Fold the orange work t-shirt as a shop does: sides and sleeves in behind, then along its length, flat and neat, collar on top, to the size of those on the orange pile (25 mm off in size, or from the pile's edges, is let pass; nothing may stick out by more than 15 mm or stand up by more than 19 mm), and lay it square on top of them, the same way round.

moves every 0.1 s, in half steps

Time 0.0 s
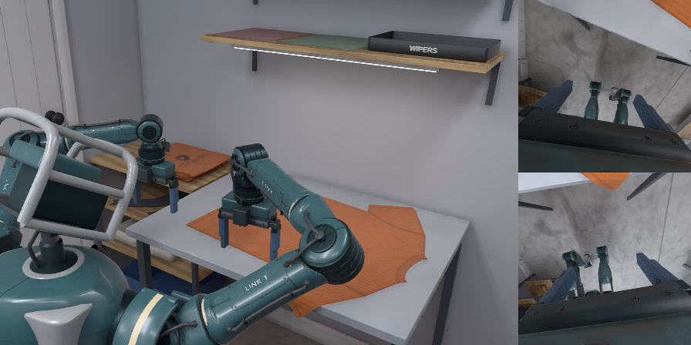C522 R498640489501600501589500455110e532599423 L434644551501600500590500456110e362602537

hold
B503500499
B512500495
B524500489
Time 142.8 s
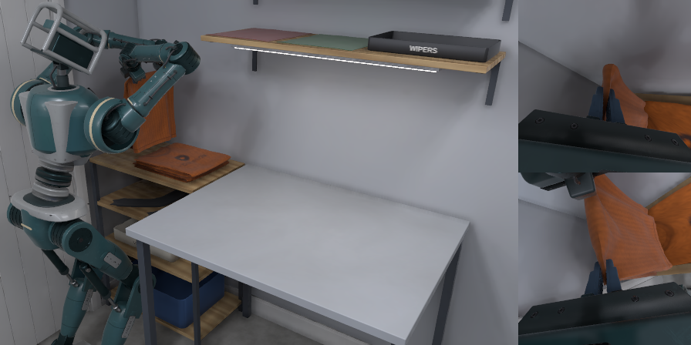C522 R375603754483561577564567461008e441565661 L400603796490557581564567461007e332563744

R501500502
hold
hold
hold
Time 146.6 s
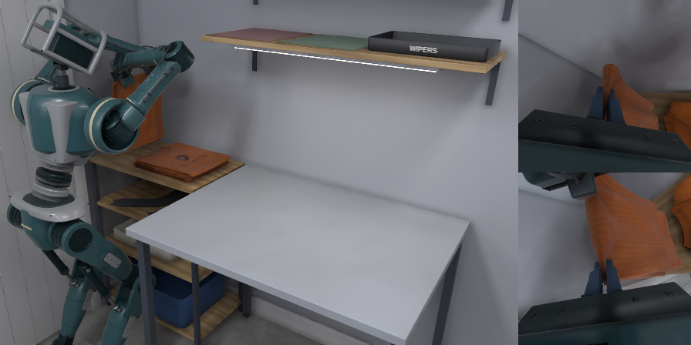C522 R361607762475551582554578468008e435566672 L387607804483548586554578467007e324562748

hold
hold
R502500499 L500500500
R503506500 L500506500
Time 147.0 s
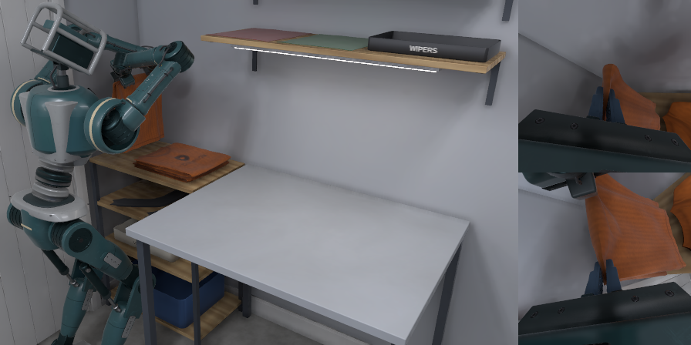C522 R361607762475551582554578468008e435566672 L387607804483548586554578467007e324562748

R501512502 L503512500e502512512
R502518499 L503518500e503518519
R503522497498500501500 L504522499e504518517
R510520494497502500500 L509520492
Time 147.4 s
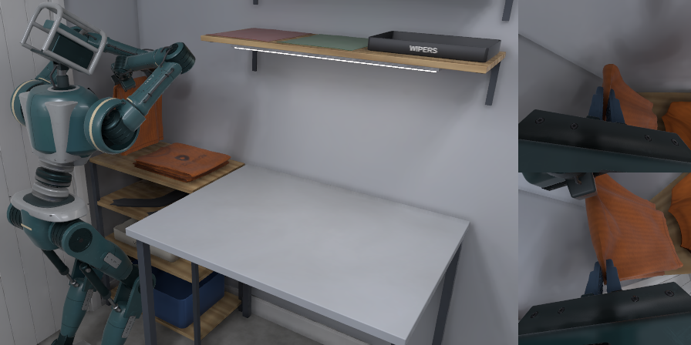C522 R362610762475551582554578468008e436567673 L387610804483548586554578467007e325565752

R518516490499502498500 L517516489499500498500
R522510486499500498500 L522510486
R524506485499500498500 L522504486499500498500
R524504485499500498500 L522504486
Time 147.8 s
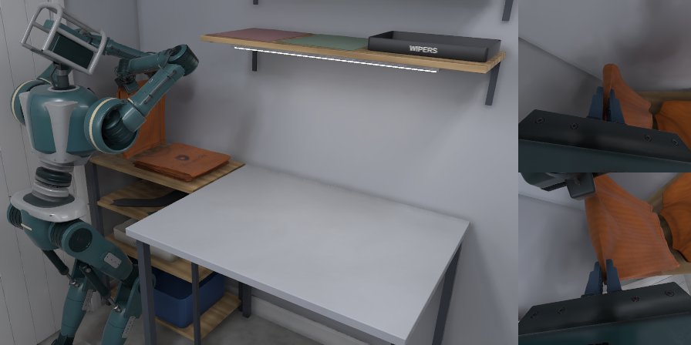C522 R366613759476553581555577466008e439568670 L391613801483549585555577467007e328567751

R522504486499500498500 L524506485499500498500
R522506486499500498500 L524506485
R521508485500500497500 L522508486499500498500
R520510486499500498500e510500481 L521510488
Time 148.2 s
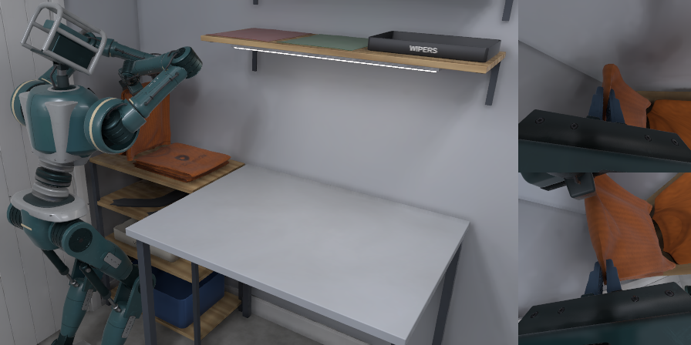C522 R371614756477554581556575466008e443569666 L396614798484550585556576466007e333569750

R521514488499500498500 L521512488499502498500
R521514488499500498500 L521514488
R520516486499500498500 L521514488500500497500
R519516489499500498500 L518516487
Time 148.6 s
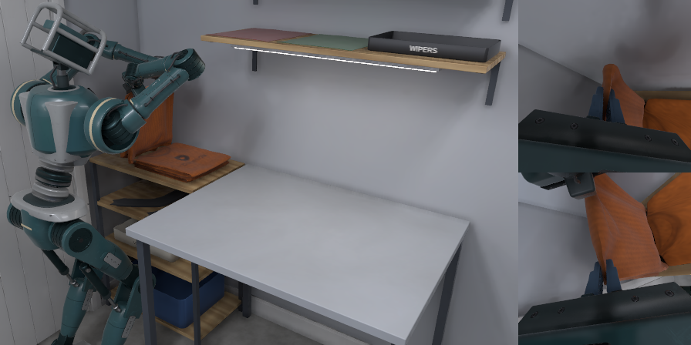C522 R376617753478555581557574465008e445571663 L401617795485551584557574465007e337571749

R519516489499500498500 L518516487499500498500e518506490
R518516487499500498500 L519516489499500498500
R518516487499500498500 L519516489499500498500
R518518490497500497500 L517518489499500498500
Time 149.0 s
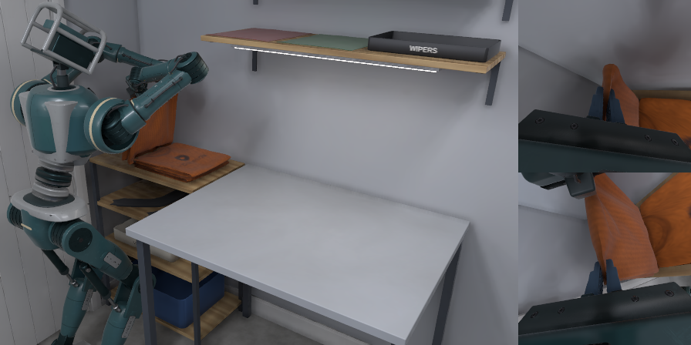C522 R380621751479556580558573464008e448573660 L405621793485552584558573465007e341573747

R518518490 L517518489499500498500
R517518489499500498500 L517518489499500496500
R517518489499500498500 L518518490
R514516491 L514516491499500498500
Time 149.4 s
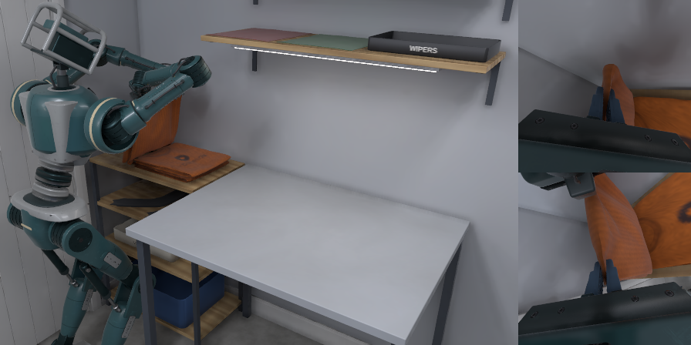C522 R383625749479558579560571463008e451575658 L409625790486554583560571464007e344576746

R509512495499500498500 L509510495
R503506497 L505504496
L502502499
hold
hold
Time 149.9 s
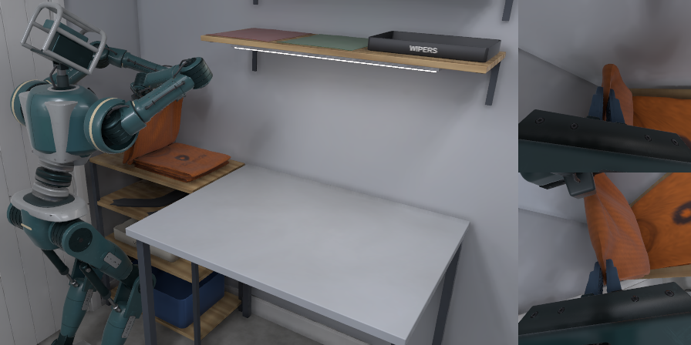C522 R385627748480558579560571463008e451576657 L410627790487554583560571463007e345577746

hold
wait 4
R505504496502500499500 L503504497499500498500
R510510494500500497500 L509510495
R515516490e504502489 L515516490500500497500
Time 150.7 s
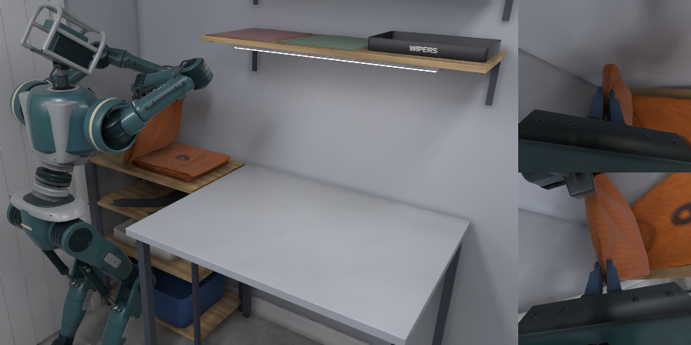C522 R386628747481558579561570463008e452577656 L411628789487555583561570463007e346578746

R518520487497500497500e505504488 L518520487499502496500e512524505
R520522486e508510488 L521522488e511528507
R519524489497500497500e509512489 L519524489497500497500e516524500
R519524489497500497500 L521522488497500497500e516518492
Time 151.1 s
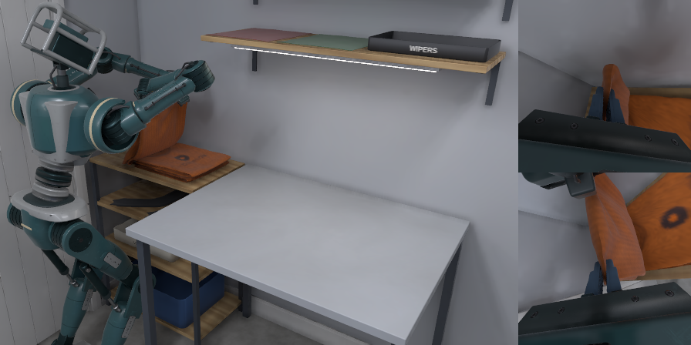C522 R390632745482560578563568462008e454578654 L415632787489556582562568462007e349583746

R520522486499500496500 L521522488499500496500
R520522486 L520524486499500496500
R521522488497502497500 L520522486e514524498
R519522489 L521522488497502497500e515530503
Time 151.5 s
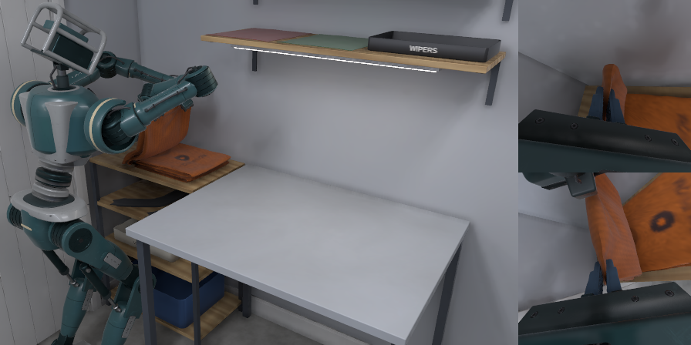C522 R394637742484561577564566461008e456581651 L420637784490557581564566461007e352588745

R518522487497500497500 L519522489497500497500e514528498
R518524487 L520522486
R520522486499500498500 L520522486499500498500
R521522488497500497500 L519522489499500496500
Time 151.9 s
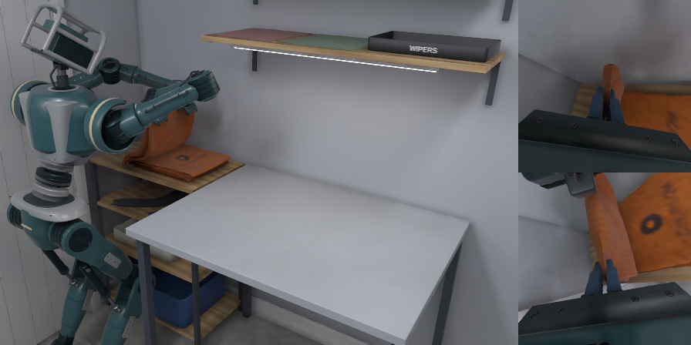C522 R398642739485562577565565460008e459585647 L424642781491559581565565460007e356593744

R519520489 L519522489
R515518490 L518518490499502498500e512526495
R512514493499500498500 L512512493e507520499
L505506496e503510500
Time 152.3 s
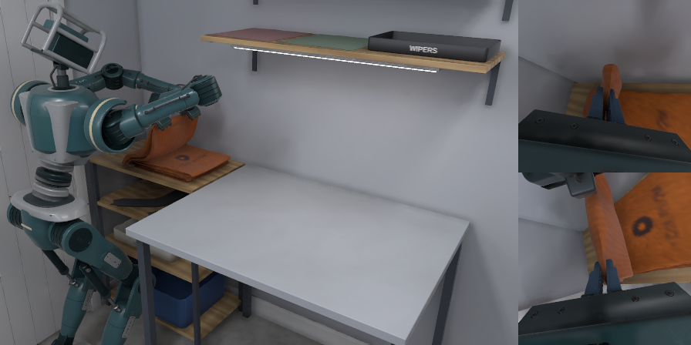C522 R402646737486564576566563460008e460587645 L427646779492559580566563459007e358598742

Le498504501
hold
hold
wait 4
L500498503500498500500
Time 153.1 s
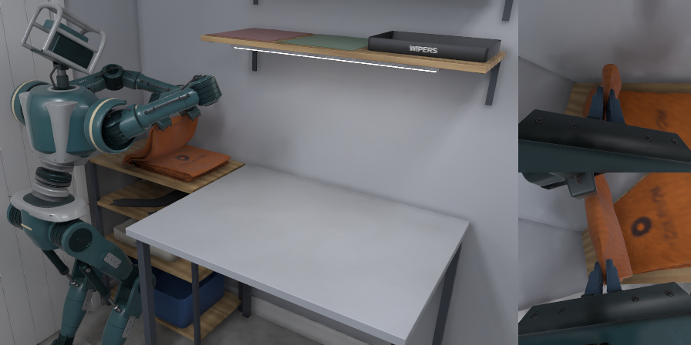C522 R402646737486564576566563459008e460587645 L427646779493559580566563459007e358598742

R498500501 L497500503 B500500498
R495500504502498499500 L494500505 B500500496
R494500505 L491500508500498500500 B500500495
R492500506500498500500 L489500509 B500500493
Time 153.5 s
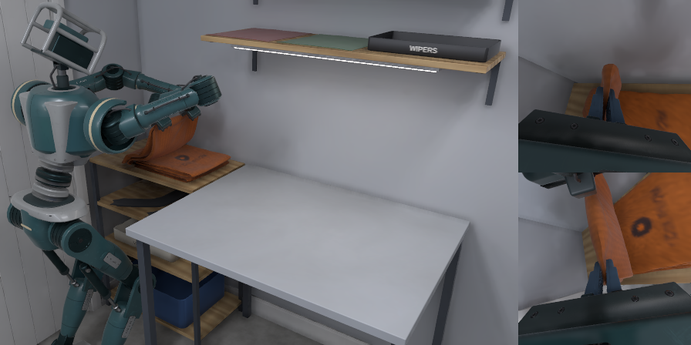C522 R402646737486563576567563460008e460587644 L427646779492559580566563460007e359598743

R491500508500496500500 L486500509500496500500 B500500491
R489498509501494502500 L482498513500496500500 B500500490
R488498510 L479500515500494500500 B500500488
R483500511500494500500 L476500518500494500500 B500501486
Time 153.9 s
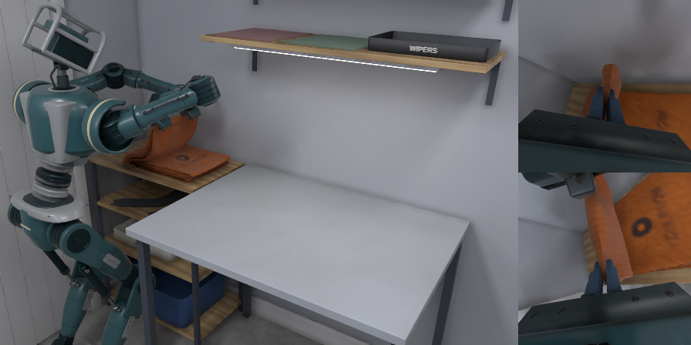C522 R402646737486563576566563460008e459587643 L427646779492559580566563460007e359597745

R482500513500494500500 L474500519500494500500 B500501485
R483500514500494500500e491486521 L473500520500494500500 B501500484
R482500515500492500500e491488523 L471500522500492500500 B501500482
R480500517500492500500 L470500523500492500500 B500500481
